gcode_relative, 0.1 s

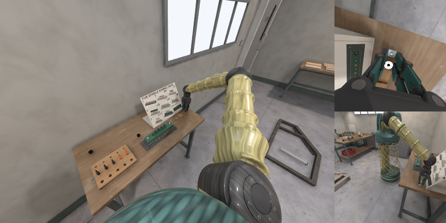R 672 -813 861, 0 1 -100, -100 -2 0, 22. Base. Camera 114 -82 1608, 57 -50 -65, -66 -75 -1

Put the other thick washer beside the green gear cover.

G91 G1 X-0.4 Y1.8 Z4.2 A0.0 B0.0 C0.0 S0.0
